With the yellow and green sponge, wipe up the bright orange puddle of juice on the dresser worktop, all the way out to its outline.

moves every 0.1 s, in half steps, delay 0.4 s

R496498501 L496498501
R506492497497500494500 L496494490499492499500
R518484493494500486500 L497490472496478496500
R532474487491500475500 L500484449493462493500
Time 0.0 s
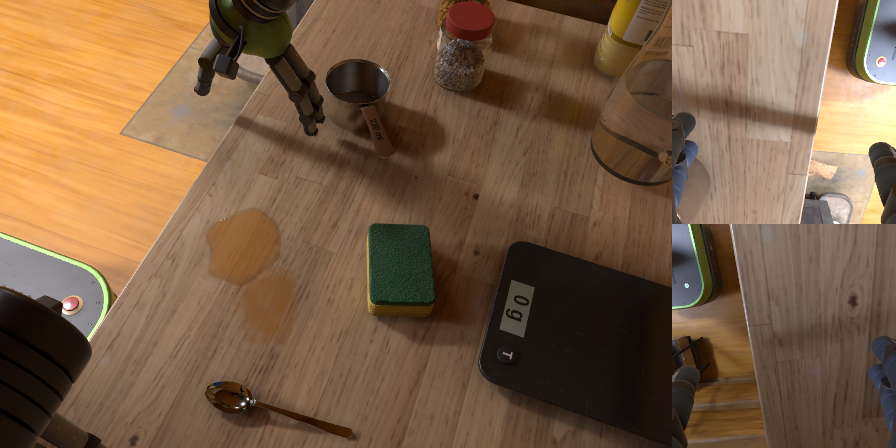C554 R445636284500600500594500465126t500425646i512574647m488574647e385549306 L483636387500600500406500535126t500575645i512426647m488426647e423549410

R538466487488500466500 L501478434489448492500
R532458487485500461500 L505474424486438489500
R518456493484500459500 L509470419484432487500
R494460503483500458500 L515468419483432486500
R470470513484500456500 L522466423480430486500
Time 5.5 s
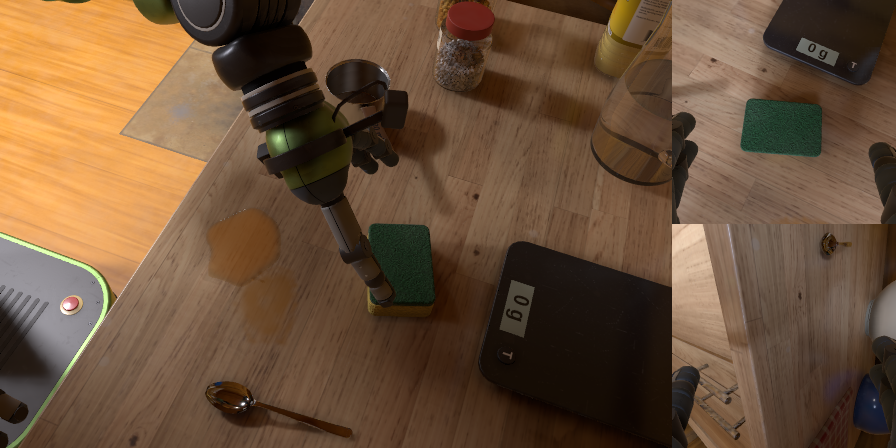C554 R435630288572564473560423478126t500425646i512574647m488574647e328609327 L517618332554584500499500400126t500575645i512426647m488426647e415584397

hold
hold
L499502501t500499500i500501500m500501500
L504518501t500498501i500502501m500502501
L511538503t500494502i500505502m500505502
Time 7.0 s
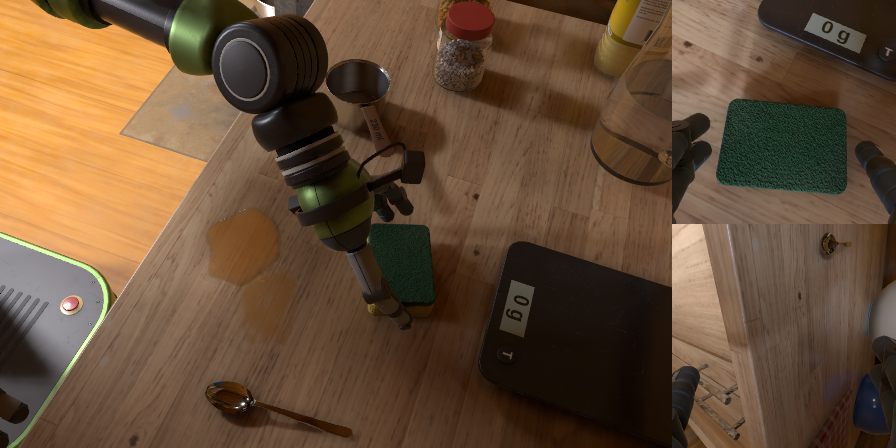C554 R435630288572564473560423478126t500425646i512574647m488574647e329611327 L523636332555584500500500400108t500563646i512438647m488438647e419582396

Lt500492500i500506500m500507500
Lt500490500i500509500m500509500
Lt500490500i500508500m500509500
Lt500490500i500509500m500509500
Lt500491500i500508500m500509500
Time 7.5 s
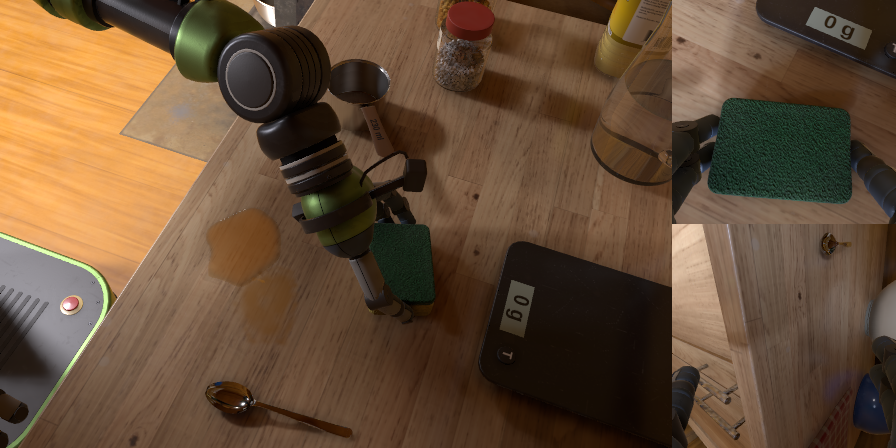C554 R435630288572564473560423478126t500425646i512574647m488574647e329611327 L524638332555584500500500400090t500553645i512447647m488446647e420581396

L496494501t500493500
L489482503t500495500m500506500
L477466503t500497500i500504500
L455456506i500503500m500504500
L431454511t500498500i500502500m500503500
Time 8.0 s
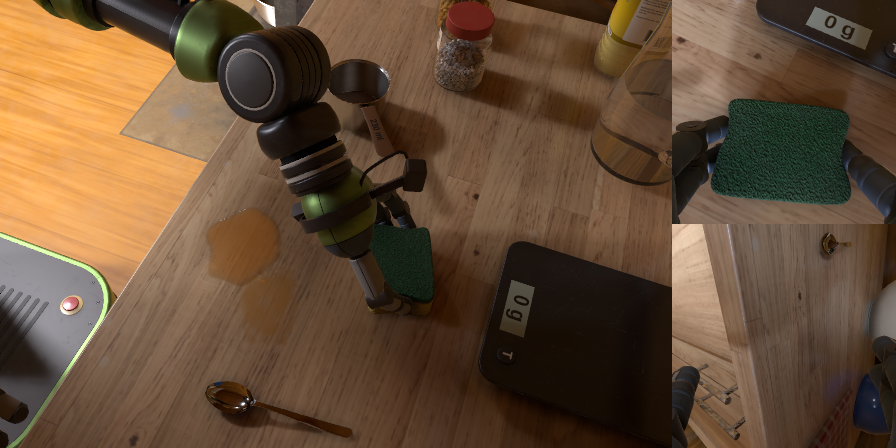C554 R435630288572564473560423478126t500425646i512574647m488574647e329611327 L524638332555584500500500400075t500545645i512454646m488453646e420581396

L405466516t500498500
L394480519t500498500
L396498518t500498500i500501500m500502500
L407510515
L429520512
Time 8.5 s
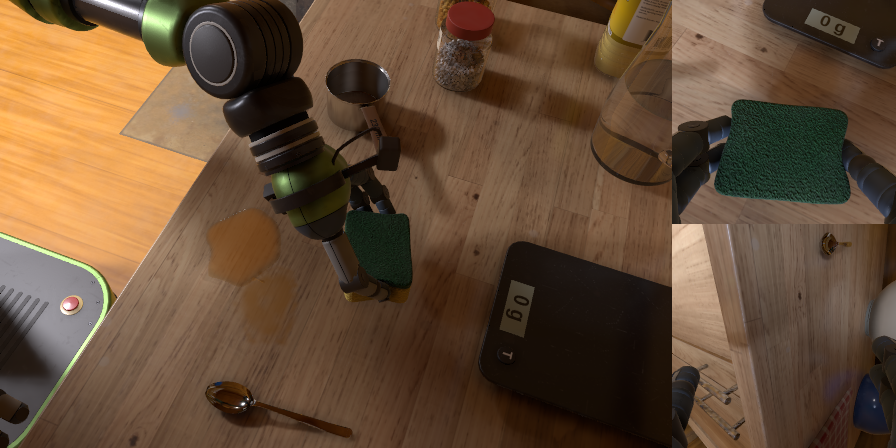C554 R435630288572564473560423478126t500425646i512574647m488574647e329611327 L516631333555584500500500400075t500546645i512455647m488454646e414587398

L449522509
L472516506
Lt500498500
hold
hold
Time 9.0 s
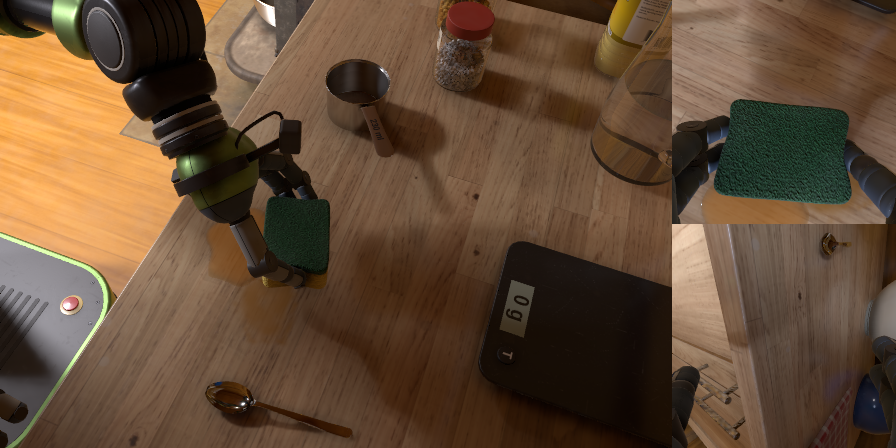C554 R435630288572564473560423478126t500425646i512574647m488574647e329611327 L495632336555584500500500400077t500548645i512454647m488453646e397600406

L499500501
L500510500
L500520500501500501500
L500528500
L496526501
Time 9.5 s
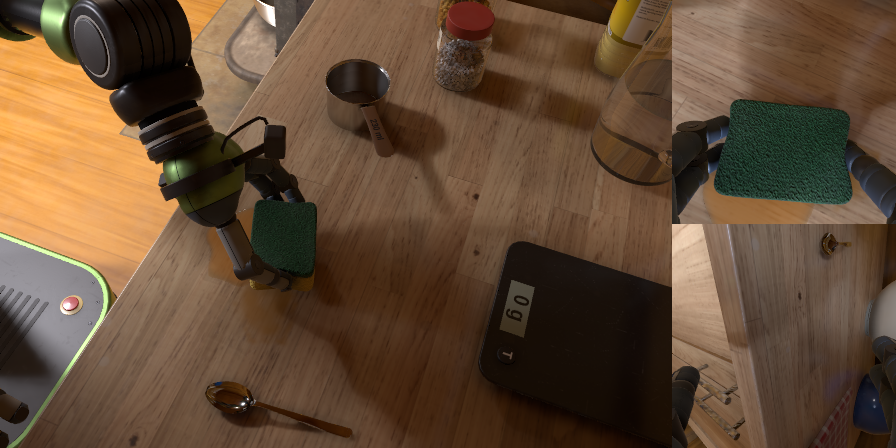C554 R435630288572564473560423478126t500425646i512574647m488574647e329611327 L494633337555584500500500400078t500549645i512454647m488453646e395601406

L476518502
L451508502
L428502502
L417502502499502501500
L412500504
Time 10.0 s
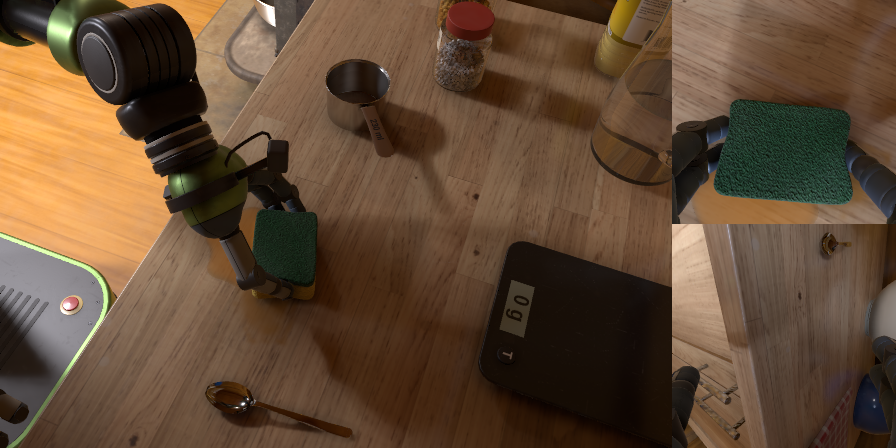C554 R435630288572564473560423478126t500425646i512574647m488574647e329611327 L494638336554584501500500400078t500549645i512453646m488453646e395601406

L412500506
L421500521500500500500
L440500539
L474500553
L510500558
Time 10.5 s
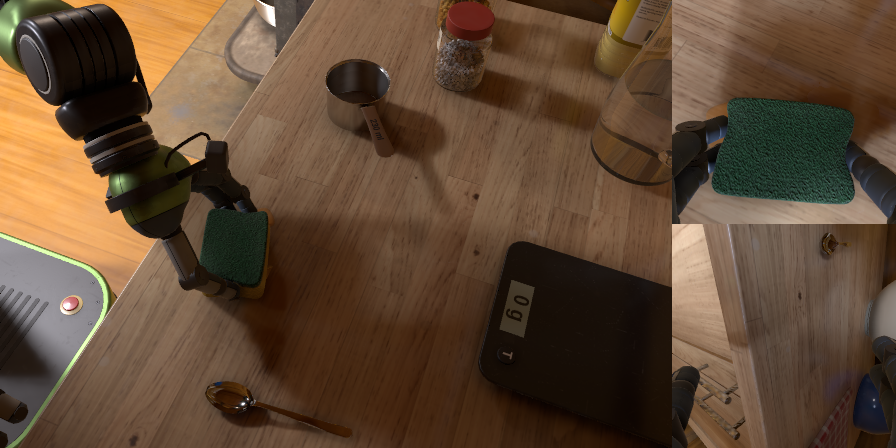C554 R435630288572564473560423478126t500425646i512574647m488574647e329611327 L477638337554584499499500400079t500549645i512453646m488453646e384606412

L547500543
L571500525
L584500509
L585500502
L583500501
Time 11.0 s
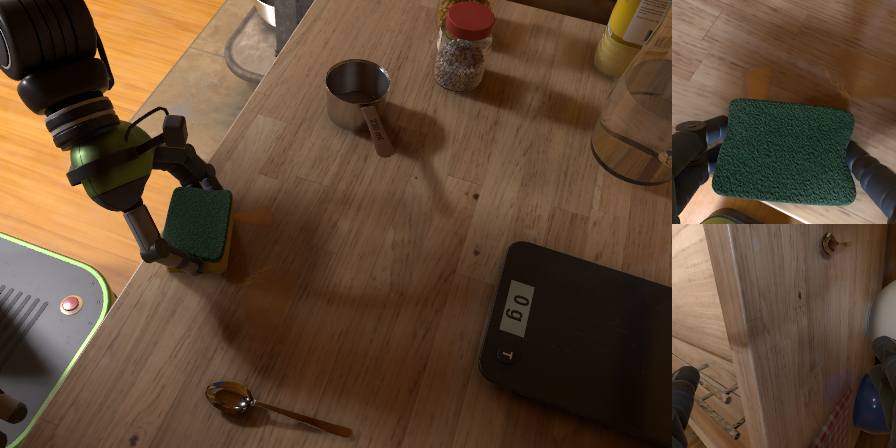C554 R434630288572564473560423478126t500425646i512574647m488574647e329611327 L472638345554584499499500400079t500549645i512453646m488453646e377609418

L576500502
L554498502
hold
hold
hold
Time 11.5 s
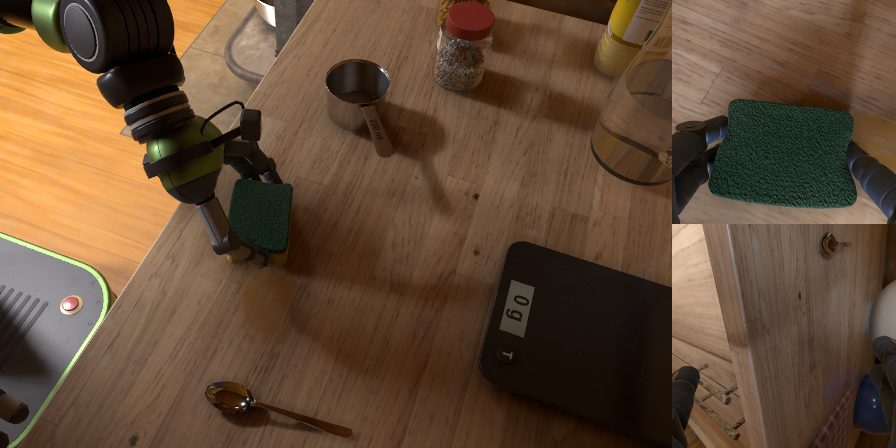C554 R435630288572564473560423478126t500425646i512574647m488574647e329611327 L490639347554584500499500400079t500549645i512453646m488453646e390605413

hold
L508482497
L520464491
L546448478
L569448467
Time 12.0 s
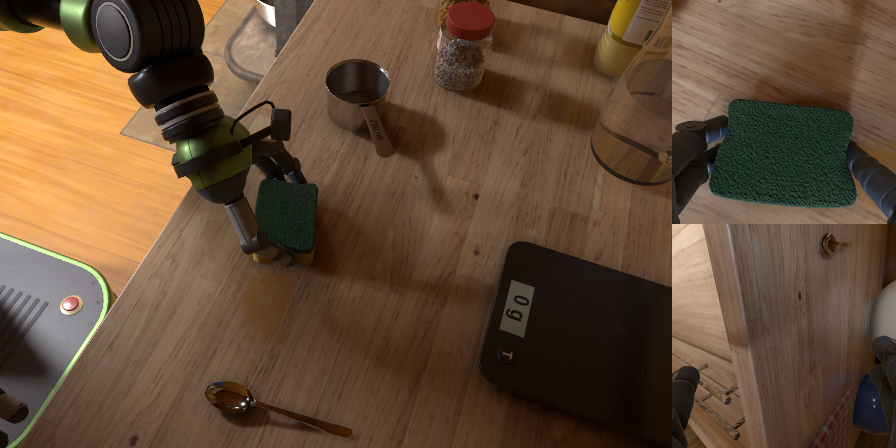C554 R435630288572564473560423478126t500425646i512574647m488574647e329611327 L494638347554584500499500400079t500549645i512453646m488453646e392604412

L593460454
L604482448
L603508447
L591528452
L566540467
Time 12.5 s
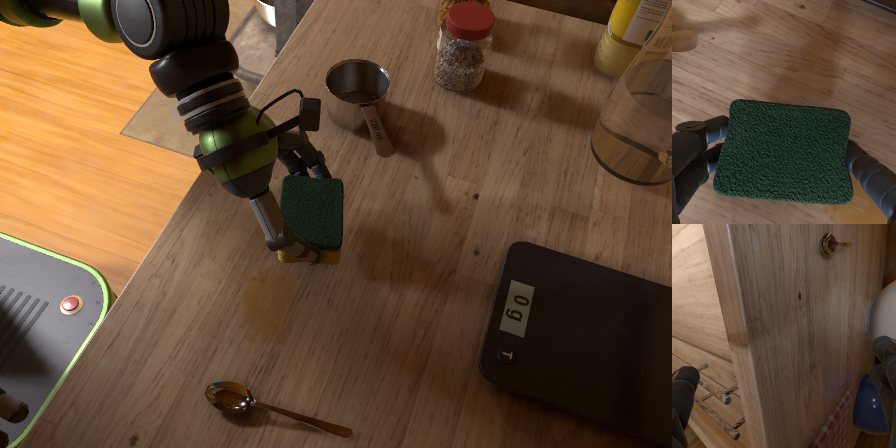C554 R435630288572564473560423478126t500425646i512574647m488574647e329611327 L503631343554584500499500400079t500549645i512453646m488453646e399600408

L539542480
L515530493
hold
hold
hold
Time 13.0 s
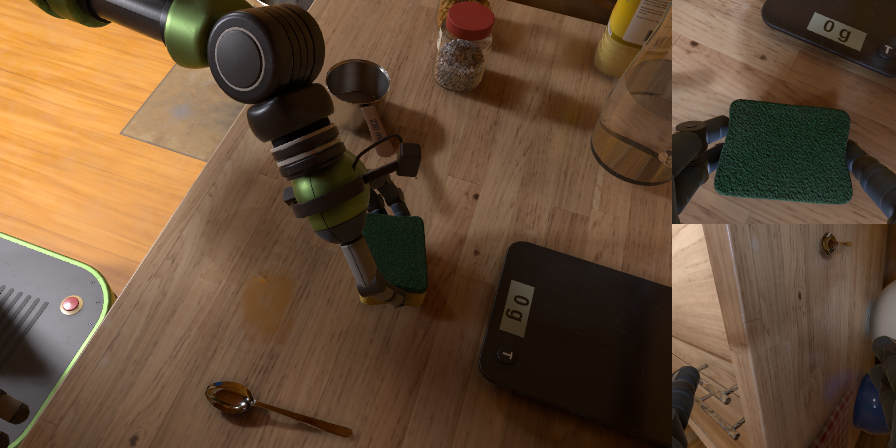C554 R435630288572564473560423478126t500425646i512574647m488574647e329611327 L523636333554584500500501400079t500549645i512453646m488453646e419582396

hold
hold
hold
hold
Lt500500501i500499500m500499500
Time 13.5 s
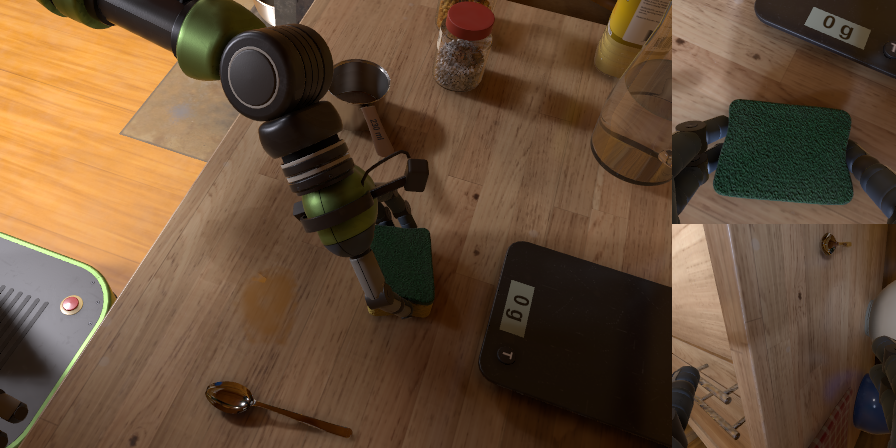C554 R435630288572564473560423478126t500425646i512574647m488574647e329611327 L524638332554584500499500400079t500549645i512453646m488453646e420581396

Lt500506500i500493500m500494500
Lt500509500i500489500m500490500
Lt500508500i500490500m500491500
L499498501t500506500i500494500m500494500
Lt500502500i500498500m500498500
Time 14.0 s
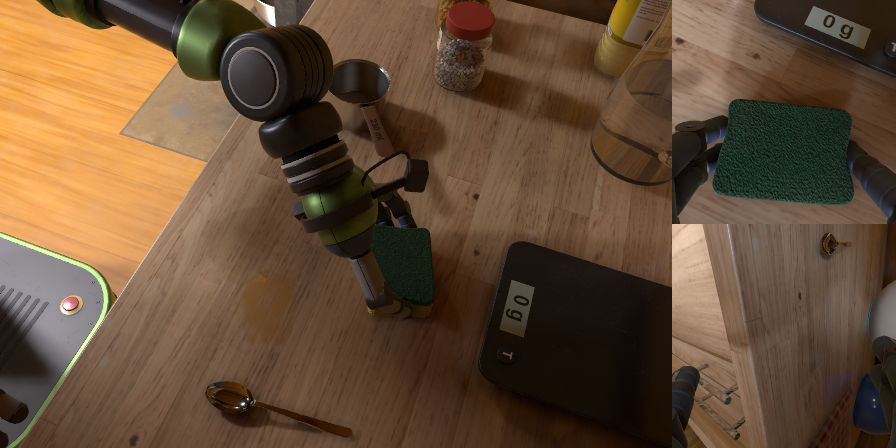C554 R435630288572564473560423478126t500425646i512574647m488574647e329611327 L524638332554584500499500400085t500552646i512451647m488450646e420581396

hold
L499496501t500504500i500496500m500496500
L494482503t500505500i500495500m500495500
L492464506t500504500i500496500m500496500
L485440510t500504500i500496500m500496500
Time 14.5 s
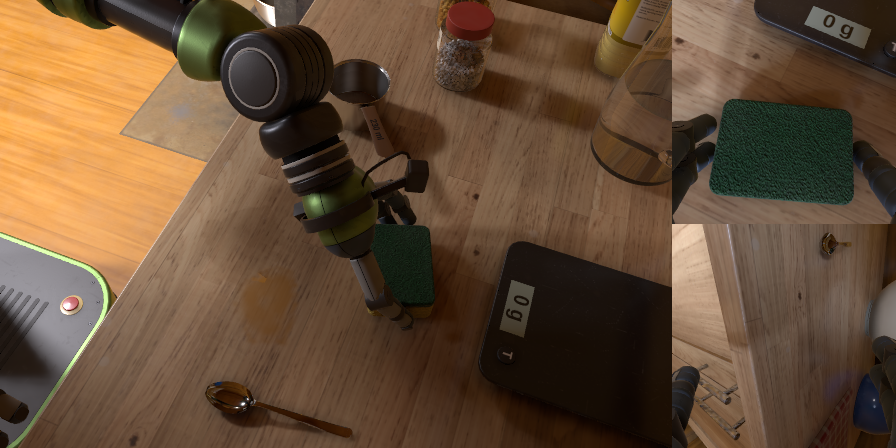C554 R435630288572564473560423478126t500425646i512574647m488574647e329611327 L524638332554584500499500400101t500560646i512441647m488441647e420581396

L478422514t500504500i500496500m500496500
L468410522t500504500i500495500m500495500
L456406527t500504500i500496500m500496500
L449406532t500504500i500496500m500496500
L447408534t500504500i500496500m500496500
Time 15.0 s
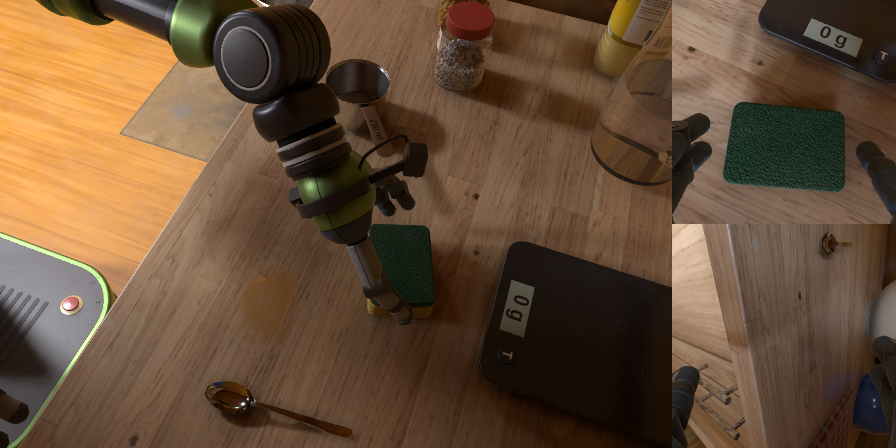C554 R435630288572564473560423478126t500425646i512574647m488574647e329611327 L522629333554584500499500400114t500567646i512435647m488435647e418584397

L449420532t500504500i500496500m500496500
L459434527
L473458519
hold
L494494503
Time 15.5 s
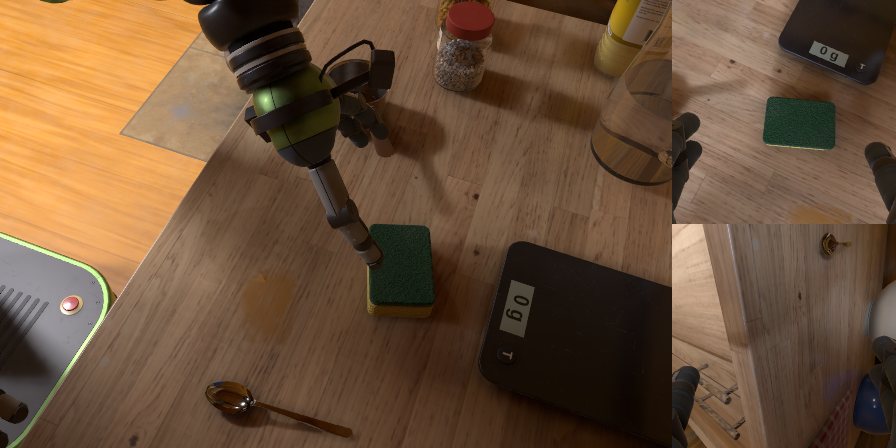C554 R435630288572564473560423478126t500425646i512574647m488574647e329611327 L512610339554584499499500400126t500573645i512428647m488428646e412590401

hold
hold
hold
hold
hold
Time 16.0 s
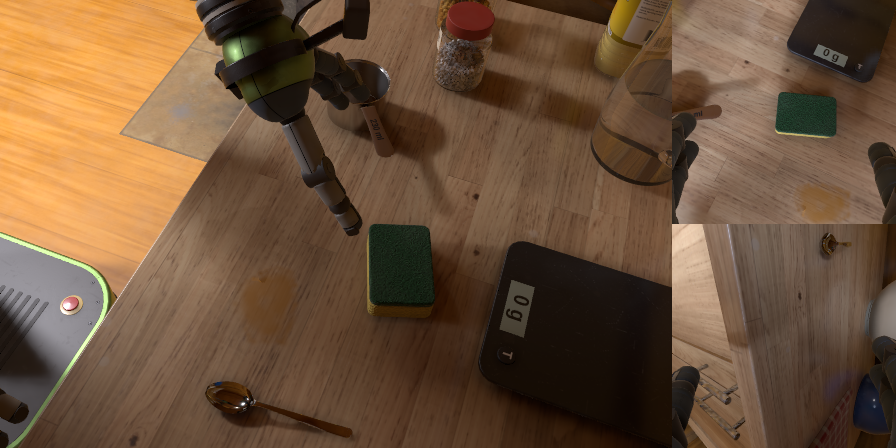C554 R435630288572564473560423478126t500425646i512574647m488574647e329611327 L509605341554584500499500400126t500575645i512427647m488427646e411591402

hold
hold
hold
hold
hold
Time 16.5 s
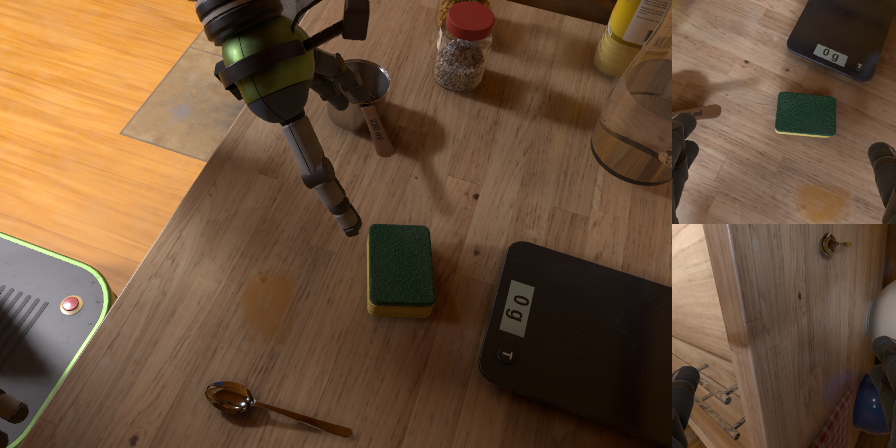C554 R435630288572564473560423478126t500425646i512574647m488574647e329611327 L509605341554584500499500400126t500575645i512427647m488427646e411591402

hold
hold
hold
hold
hold
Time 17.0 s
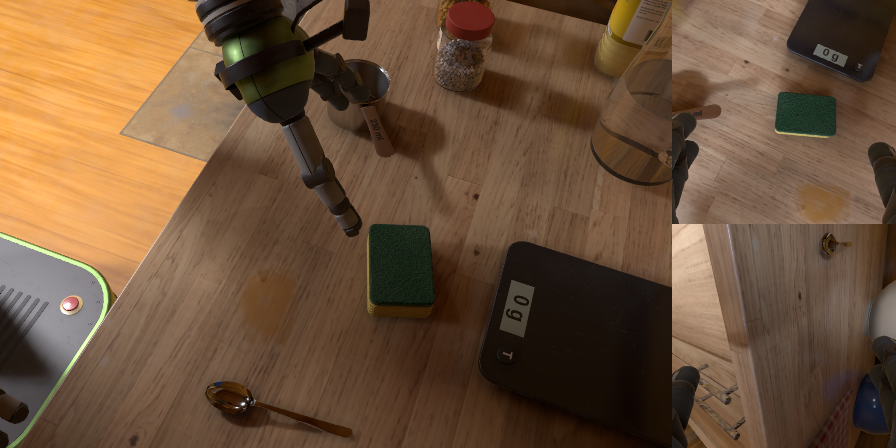C554 R435630288572564473560423478126t500425646i512574647m488574647e329611327 L509605341554584500499500400126t500575645i512427647m488427646e411591402

hold
hold
hold
hold
hold
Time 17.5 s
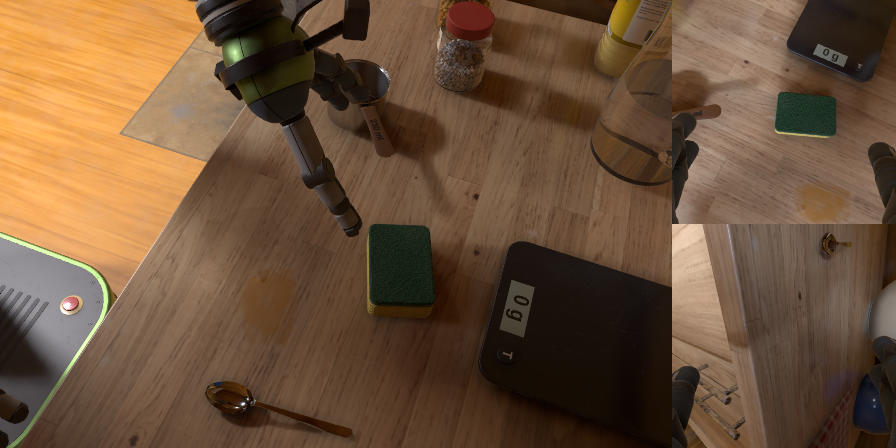C554 R435630288572564473560423478126t500425646i512574647m488574647e329611327 L509605341554584500499500400126t500575645i512427647m488427646e411591402

done
